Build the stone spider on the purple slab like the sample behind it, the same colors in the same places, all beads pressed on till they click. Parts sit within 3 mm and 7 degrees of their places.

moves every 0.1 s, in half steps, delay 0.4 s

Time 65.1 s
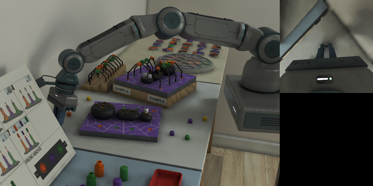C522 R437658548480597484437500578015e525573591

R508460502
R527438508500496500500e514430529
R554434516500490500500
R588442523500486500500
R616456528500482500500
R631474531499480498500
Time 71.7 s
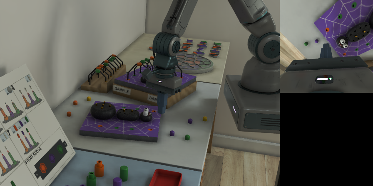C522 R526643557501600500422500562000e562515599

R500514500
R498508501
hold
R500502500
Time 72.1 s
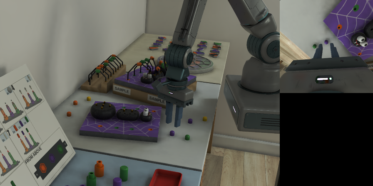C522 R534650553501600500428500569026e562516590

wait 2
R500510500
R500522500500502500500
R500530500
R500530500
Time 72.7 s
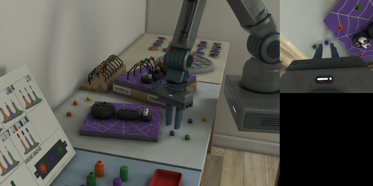C522 R534652553501600500428500569026e561517589

R501522502
R501514502
hold
hold
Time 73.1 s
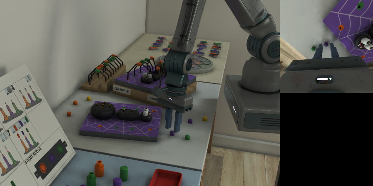C522 R534655553501600500428500570026e559519587

hold
R500500500500500500474
hold
hold
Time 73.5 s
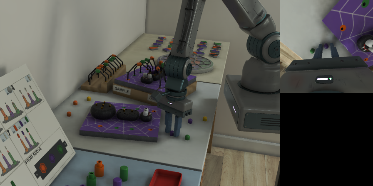C522 R534658553501600500428500570026e557521585

hold
hold
hold
R498480501
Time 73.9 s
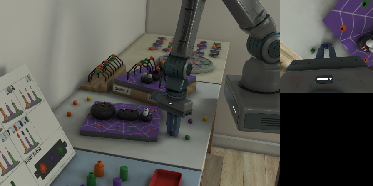C522 R534658553501600500428500570015e557521585

R491456505
R472434515
R447426532
R414434547
R394450560500498500500
R387466564
R394478560500498500500
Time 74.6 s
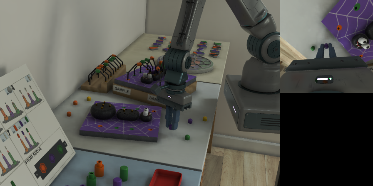C522 R532651554500600500428500569015e560517590

R416496546e463528536
R439512534
R468520517
R488520507
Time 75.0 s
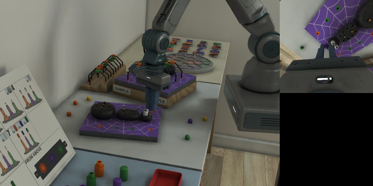C522 R513640564501600500427501569015e559517602

R500516500
R502510499
hold
R500500500
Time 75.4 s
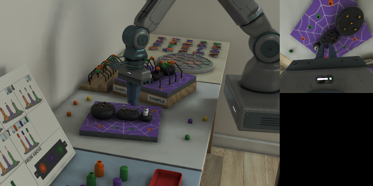C522 R500641571501600500427501569015e552522608

hold
hold
R501504502
R503508501
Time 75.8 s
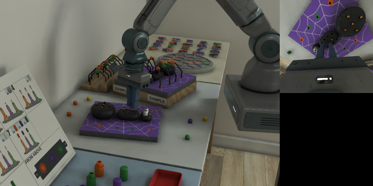C522 R500643571501600500427501569015e551523607

R503512501
R500512500
R500514500
R500514500
R500510500
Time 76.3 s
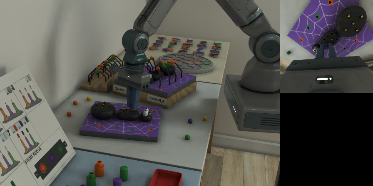C522 R500645571501600500427501569015e551523607

hold
hold
hold
R500502500500500500510
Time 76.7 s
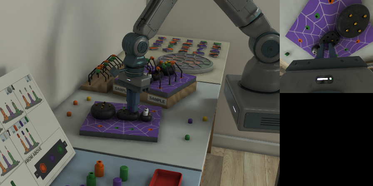C522 R500647571501600500427501569015e549524606

R500502500500500500505
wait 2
R500490500
R500472500
R500468500
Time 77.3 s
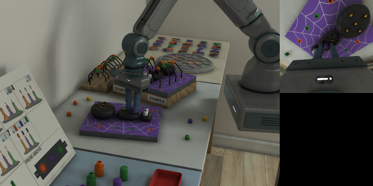C522 R500647571501600500427501569020e549525606

hold
R497496499500500500480
R497502499
hold
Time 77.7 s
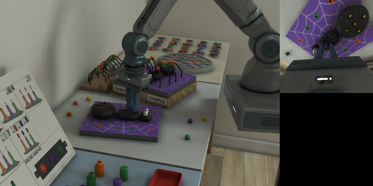C522 R500645571501600500427501569020e550524607

hold
R500506500
R500518500
R500528500
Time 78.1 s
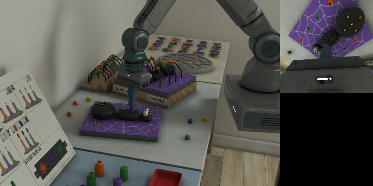C522 R499643571501600500427501569000e551523607

R501532502
R501538502
hold
hold
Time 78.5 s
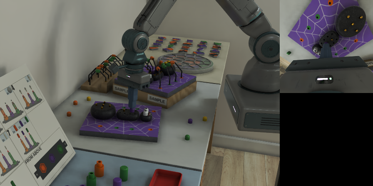C522 R499644571501600500427501569000e550523607

R501518502
R503498501
R510482501
R525472504500504500500
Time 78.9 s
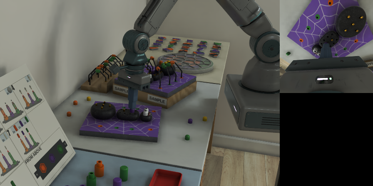C522 R499645571500600500427500569000e550524606

R554476507500508500500
R584494511500512500500
R611508515500516500500
R628512517500520500526
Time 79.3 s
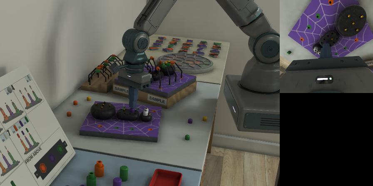C522 R501643571501600500427501569000e551523607

R634514515500520500500
R632516516502520499500
R621516516501518497500
R606518515499516498500
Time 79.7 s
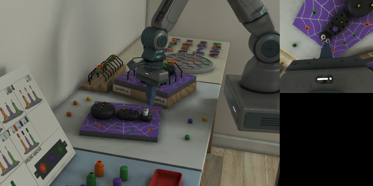C522 R518642574500600500434500575000e560515606

R576524511499510498500
R549530507500506500500
R522530502
R509522500
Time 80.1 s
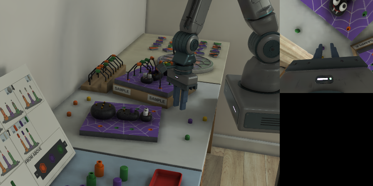C522 R543645577501600500445500583026e572507602

R500514500
R498508501
hold
hold
